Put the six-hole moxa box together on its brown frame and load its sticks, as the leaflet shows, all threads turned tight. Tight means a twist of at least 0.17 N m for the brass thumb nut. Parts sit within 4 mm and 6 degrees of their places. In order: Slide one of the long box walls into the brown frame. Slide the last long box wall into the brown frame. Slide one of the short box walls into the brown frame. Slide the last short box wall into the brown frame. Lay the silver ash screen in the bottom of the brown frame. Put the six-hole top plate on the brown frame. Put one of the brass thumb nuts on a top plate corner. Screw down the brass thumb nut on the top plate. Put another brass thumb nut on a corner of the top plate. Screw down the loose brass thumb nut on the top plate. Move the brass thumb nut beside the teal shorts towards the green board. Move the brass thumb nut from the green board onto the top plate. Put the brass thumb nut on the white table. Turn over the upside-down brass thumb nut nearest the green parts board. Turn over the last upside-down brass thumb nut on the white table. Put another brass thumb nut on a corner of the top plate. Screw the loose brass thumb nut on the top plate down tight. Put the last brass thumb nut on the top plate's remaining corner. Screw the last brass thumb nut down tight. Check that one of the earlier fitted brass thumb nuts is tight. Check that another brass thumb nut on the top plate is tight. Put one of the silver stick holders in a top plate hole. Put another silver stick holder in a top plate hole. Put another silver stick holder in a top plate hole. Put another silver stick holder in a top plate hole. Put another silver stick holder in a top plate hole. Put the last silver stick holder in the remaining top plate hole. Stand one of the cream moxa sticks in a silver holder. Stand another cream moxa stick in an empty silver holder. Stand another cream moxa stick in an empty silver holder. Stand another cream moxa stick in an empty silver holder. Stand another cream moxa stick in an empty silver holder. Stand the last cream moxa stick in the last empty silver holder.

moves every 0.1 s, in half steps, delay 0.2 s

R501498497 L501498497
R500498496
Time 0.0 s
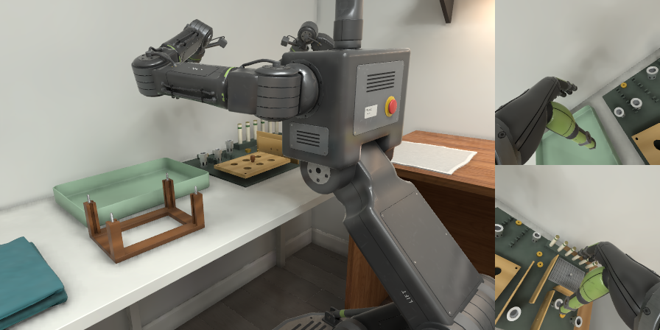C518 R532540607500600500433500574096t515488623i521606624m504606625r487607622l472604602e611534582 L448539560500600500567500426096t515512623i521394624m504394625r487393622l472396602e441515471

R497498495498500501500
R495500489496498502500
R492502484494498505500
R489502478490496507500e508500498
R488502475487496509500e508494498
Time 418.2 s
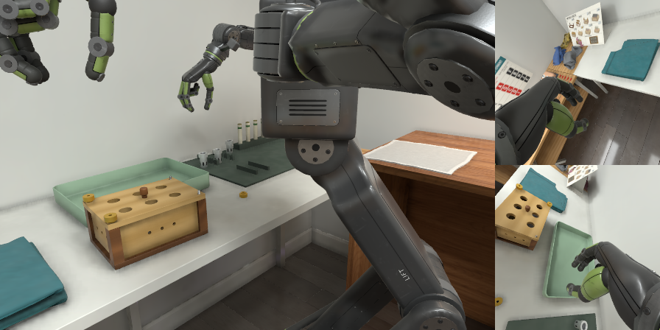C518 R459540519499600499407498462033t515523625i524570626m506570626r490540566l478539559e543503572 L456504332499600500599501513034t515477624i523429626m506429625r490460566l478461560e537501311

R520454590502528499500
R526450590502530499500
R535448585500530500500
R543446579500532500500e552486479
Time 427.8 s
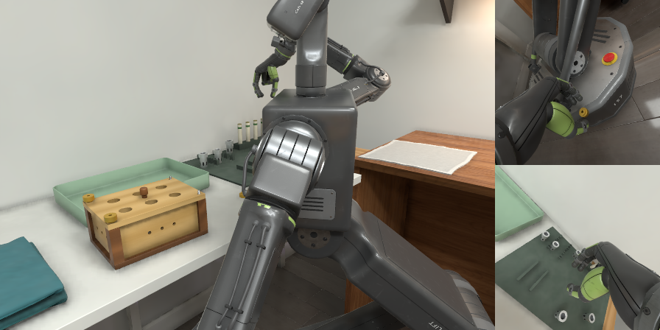C518 R512540567498600500416498555033t515523625i524570626m506570626r490540566l478539559e596533544 L498722381500600497445497417039t515480624i523426626m506426625r490460566l478461560e481602339

hold
L483490493502502499500
L468480489504502500500
L461478488504502500500
L465480488504498500500
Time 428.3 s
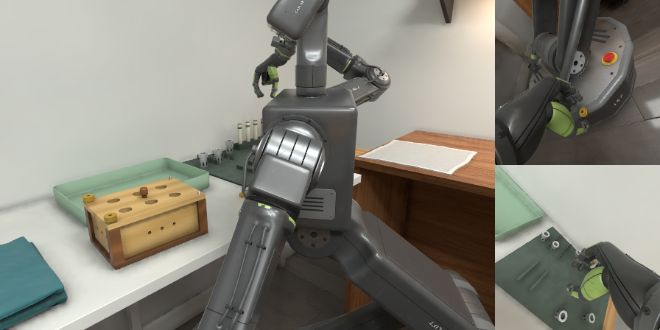C518 R512540567498600500416498555033t515523625i524570626m506570626r490540566l478539559e596533544 L497721381500600497444498417039t515480624i523426626m506426625r490460566l478461560e481602339

R497498499 L479486494503474501500e532492473
L495496498500446500500e567502465
L501500502500420500500
L498500501500404500500
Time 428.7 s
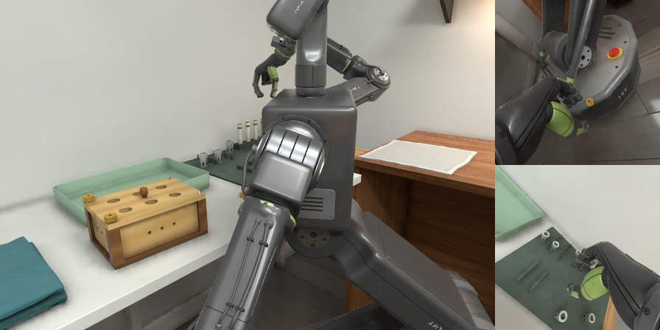C518 R512540567498600500416498555033t515523625i524570626m506570626r490540566l478539559e596533544 L490717379500600500450500413039t515480624i523426626m506426625r490460566l478461560e483599335

L498500501500402500500
L498500501499404503500
L500500500499408503500
L501500497498408501500
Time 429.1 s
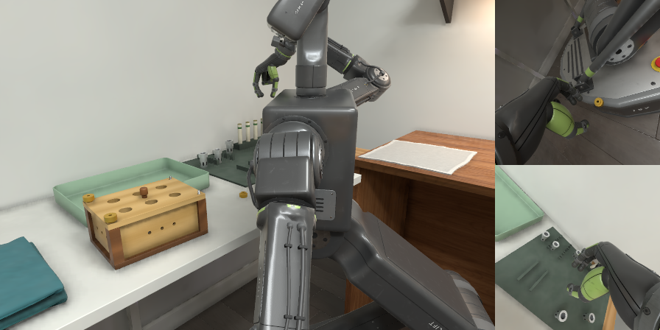C518 R512540566498600500416498555033t515523625i524570626m506570626r490540566l478539559e596533544 L490717379501600501515501401039t515480624i523426626m506426625r490460566l478461560e505600329

L499500498498412501500
L501500497498422501500
L503500496498440501500
L504500498498466501500
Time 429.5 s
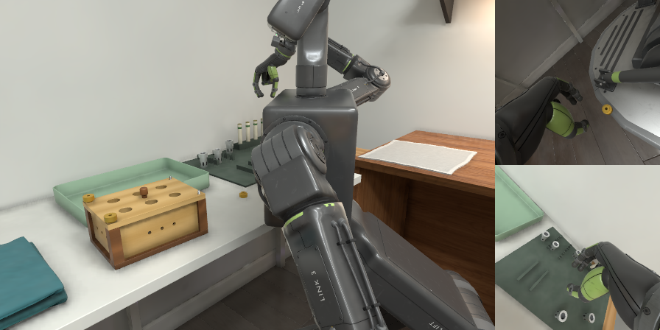C518 R512540567498600500416498555033t515523625i524570626m506570626r490540566l478539559e596533544 L489717379500600501574501433039t515480624i523426626m506426625r490460566l478461560e535604338

hold
hold
L498500501
hold
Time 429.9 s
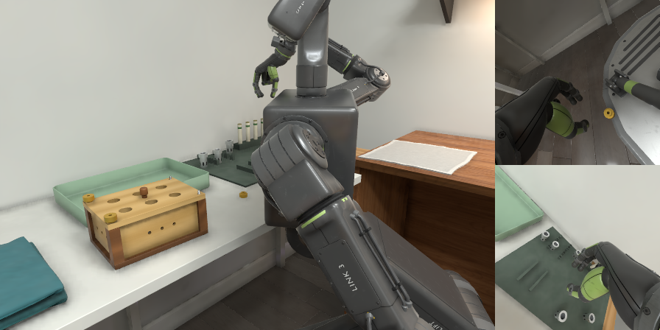C518 R512540567498600500416498555033t515523625i524570626m506570626r490540566l478539559e595533544 L490717379500600500590500456039t515480624i523426626m506426625r490460566l478461560e548606349

hold
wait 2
L498500501500484496500
L498500501500470491500
L498500501499464489500
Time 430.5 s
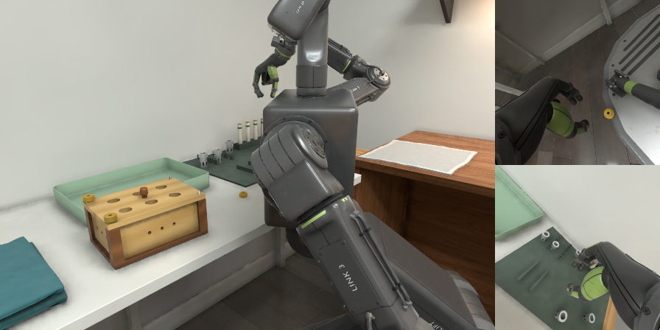C518 R512540567498600500416498555033t515523625i524570626m506570626r490540566l478539559e595533544 L490717379499600500590500456039t515480624i523426626m506426625r490460566l478461560e548606349

L498500501499464489500e518504527
L500500500499464489500e512504521
L497500499498464492500e507504519
L497500499498464492500
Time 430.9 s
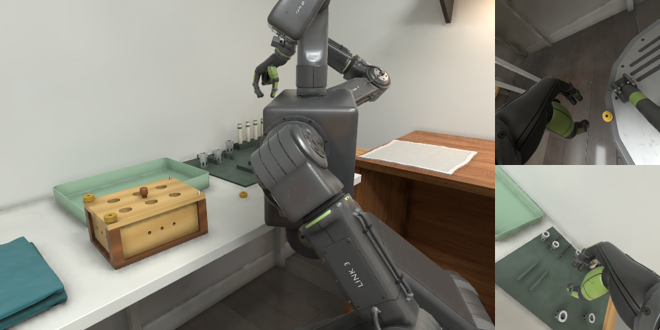C518 R512540567498600500416498555033t515523625i524570626m506570626r490540566l478539559e595533544 L490717379507600500598493480039t515480624i523426626m506426625r490460566l478461560e552607355

L496498500498464492500
L497498499497462490500e501506515
L498502501499464489500e493506504
L502508504501464493500e492510511
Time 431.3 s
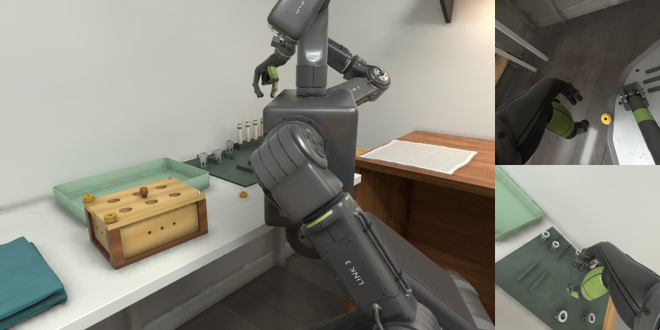C518 R512540567498600500416498555033t515523625i524570626m506570626r490540566l478539559e595533544 L490717379514599503598486511039t515480624i523426626m506426625r490460566l478461560e553608360

L507516510502464495500e494512519
L511518513503464496500e492512520
L509518513501464497500e490512516
L509518513501464497500e486514513
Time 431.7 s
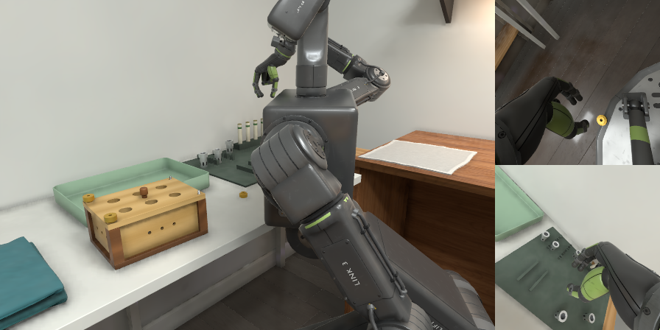C518 R512540567498600500416498555033t515523625i524570626m506570626r490540566l478539559e595533544 L491719380517598507592481535039t515480624i523426626m506426625r490460566l478461560e551610362

L510518511503464496500e483514511
L508518512503464496500e482512509
L511520513502464495500e486514518
L511520513502464495500e494514532
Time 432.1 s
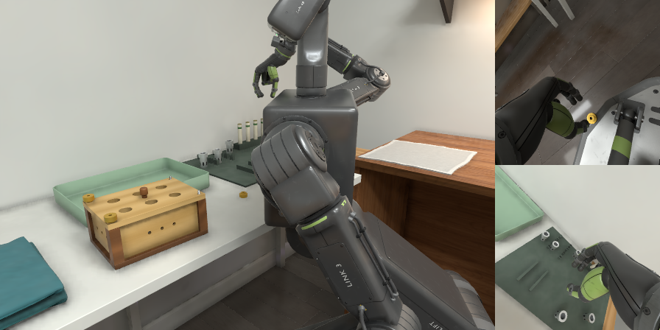C518 R512540567498600500416498555033t515523625i524570626m506570626r490540566l478539559e595533544 L493723383516598513578479558039t515480624i523426626m506426625r490460566l478461560e548613365

L508516512503466496500
L504510507502480499500
hold
hold
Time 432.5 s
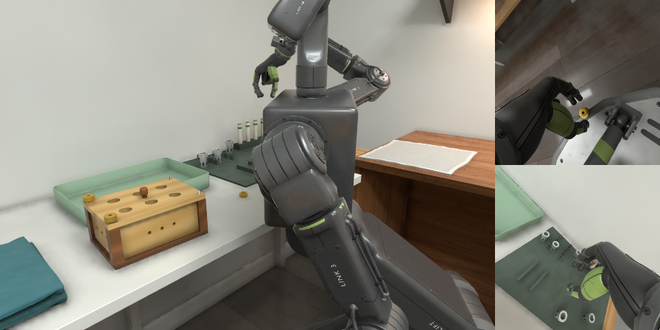C518 R512540567498600500416498555033t515523625i524570626m506570626r490540566l478539559e595533544 L495727386515597520559476577039t515480624i523426626m506426625r490460566l478461560e546616371

L499498498499500498500
hold
hold
L502502499
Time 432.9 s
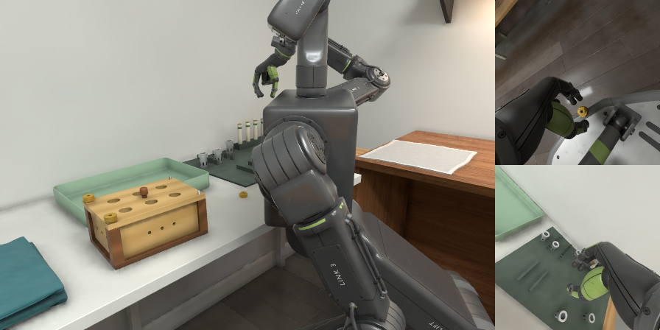C518 R512540567498600500416498555033t515523625i524570626m506570626r490540566l478539559e595533544 L496727387515597520557475579039t515480624i523426626m506426625r490460566l478461560e546616372

L505506497
L507508496
L507508496
L504510498
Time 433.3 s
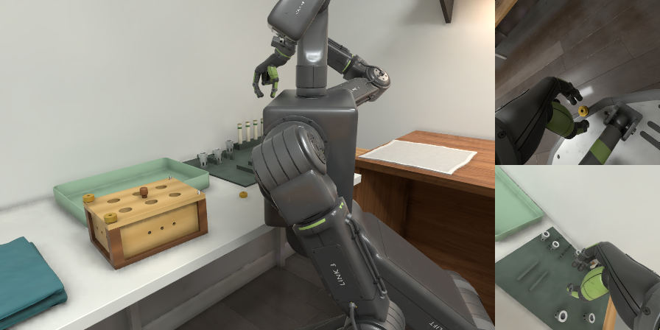C518 R512540567498600500416498555033t515523625i524570626m506570626r490540566l478539559e595533544 L497728386515597520557475579039t515480624i523426626m506426625r490460566l478461560e546616372

L500516500
L500518500
L500518500
L499516498
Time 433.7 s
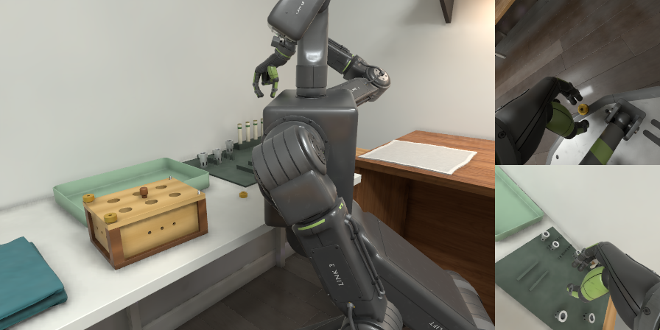C518 R512540567498600500416498555033t515523625i524570626m506570626r490540566l478539559e595533544 L498731386515597520557475579039t515480624i523426626m506426625r490460566l478461560e545617373

L499514498
L500508500
hold
hold
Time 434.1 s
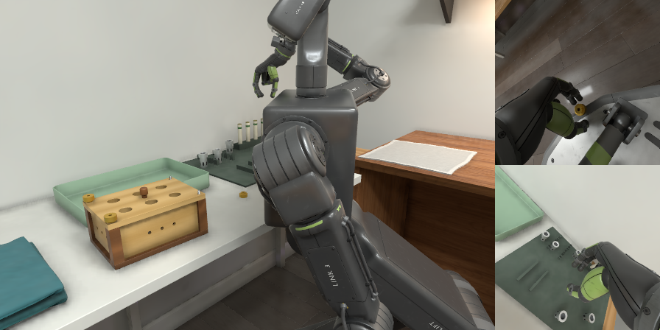C518 R512540567498600500416498555033t515523625i524570626m506570626r490540566l478539559e595533544 L498734386515597520557475579039t515480624i523426626m506426625r490460566l478461560e542619375

hold
Lt500495500i500506500m500505500
hold
Li500506500m500505500
Lt500496500i500506500m500505500
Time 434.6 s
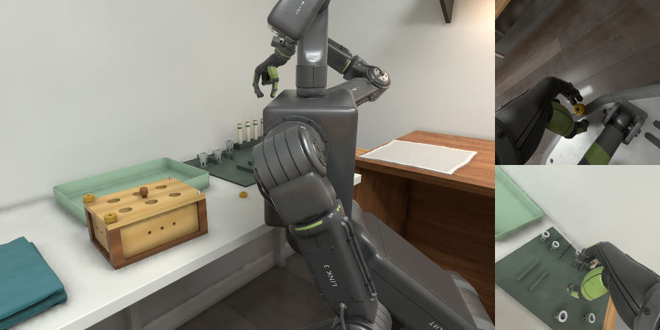C518 R512540567498600500416498555033t515523625i524570626m506570626r490540566l478539559e595533544 L498735386515597520557476579034t515478624i523429626m506428625r490460566l478461560e542619375

Li500506500m500505500
Lt499497500i500506499m500505500
Lt499497500i500502499m500505500
Lt500496500m500505500
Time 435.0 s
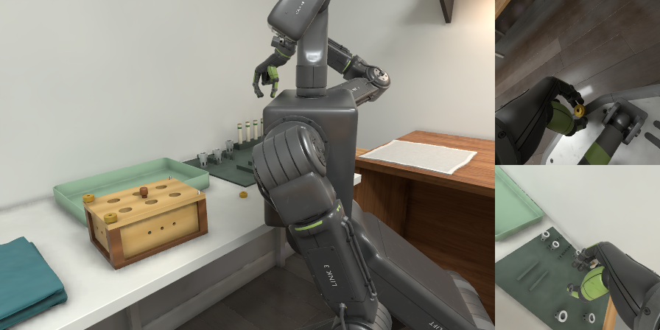C518 R512540567498600500416498555033t515523625i524570626m506570626r490540566l478539559e595533544 L498735386515597520557476579024t516473624i524435626m506435625r490460566l478461560e542619375

Lt500498499i500503499m500501499
Lt501494498i499505499m500502498r500500499l501500499
L500500500t501490497i499507498m500505497r500500497l501500497
hold
Lr500500497l501500497
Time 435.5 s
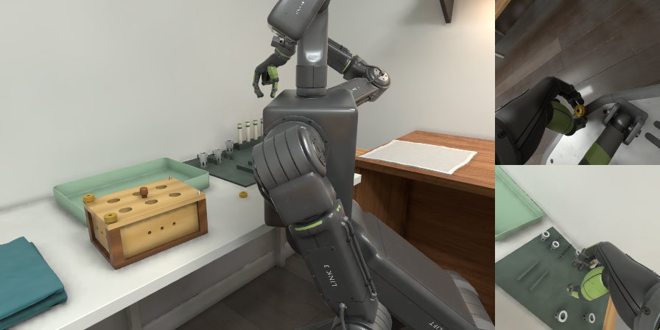C518 R512540567498600500416498555033t515523625i524570626m506570626r490540566l478539559e595533544 L498735386515597520557476579020t515472624i524436625m506436625r490460566l479461560e542619375

Lr500500497l501500498
Ll500500498
Lr500500497l500500498
Ll500500498
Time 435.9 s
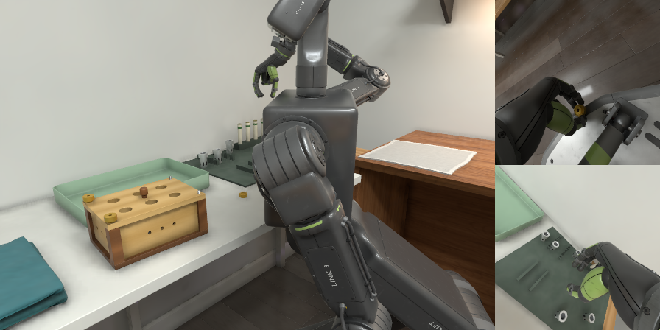C518 R512540567498600500416498555033t515523625i524570626m506570626r490540566l478539559e595533544 L498735386515597520557476579019t515470623i524437625m506437625r490460562l479461556e542619375

L500498500r500499497l500499498
L500494500l500499498
L500490500r500499498l500499498
L501486502r500499499
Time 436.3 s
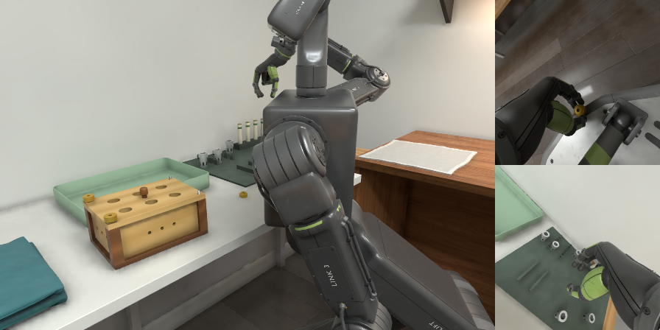C518 R512540567498600500416498555033t515523625i524570626m506570626r490540566l478539559e595533544 L498735386515597520557476579019t515470623i524437625m506437625r490460559l479460553e542619375

L501484502i499506499r500499499l500499499
L501484502r499499499
L501484502
L504488503
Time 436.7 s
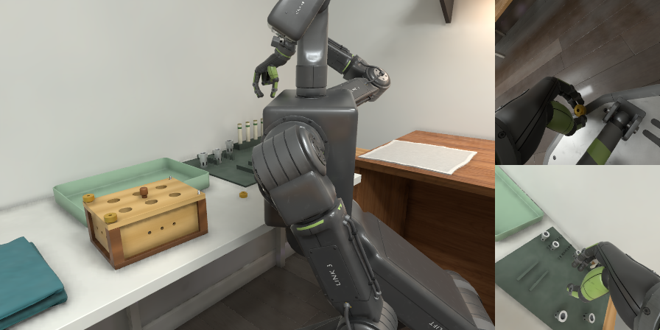C518 R512540567498600500416498555033t515523625i524570626m506570626r490540566l478539559e595533544 L498732386515597520557475579018t515471623i524437625m506437625r490459557l478459551e544617374

L502492504r500499499
hold
hold
hold
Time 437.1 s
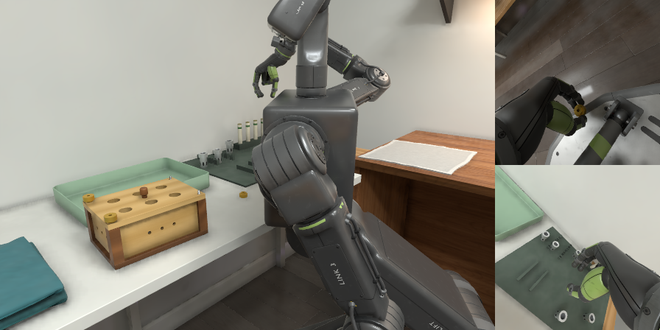C518 R512540567498600500416498555033t515523625i524570626m506570626r490540566l478539559e595533544 L498729387515597520557476579018t515471623i524437625m506437625r490458556l478459551e546616373

hold
L492490493501516502500
L487480486499532503500
L486476485497536504500
L484476486499536503500
